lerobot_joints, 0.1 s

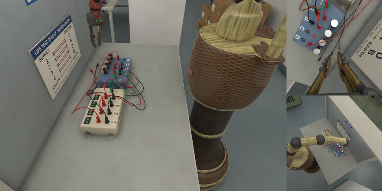R joints 27 38 50 39 5 45 33, 717 -328 204, 15 -1 -99, 88 46 13, 22. Torso joints 412. Base. Camera 522 748 730, -7 -73 -68, -100 9 0
{"j1.pos": 26.9, "j2.pos": 38.5, "j3.pos": 50.4, "j4.pos": 38.6, "j5.pos": 4.9, "j6.pos": 44.5, "j7.pos": 32.7, "grip.pos": 17, "t1.pos": 412.4, "forward.pos": 0.0, "left.pos": 0.0, "turn_left.pos": 0.0}

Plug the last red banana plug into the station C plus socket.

{"j1.pos": 26.2, "j2.pos": 48.7, "j3.pos": 45.3, "j4.pos": 32.3, "j5.pos": 4.8, "j6.pos": 44.8, "j7.pos": 33.4, "grip.pos": 17, "t1.pos": 412.4, "forward.pos": 0.0, "left.pos": -0.2, "turn_left.pos": 0.0}
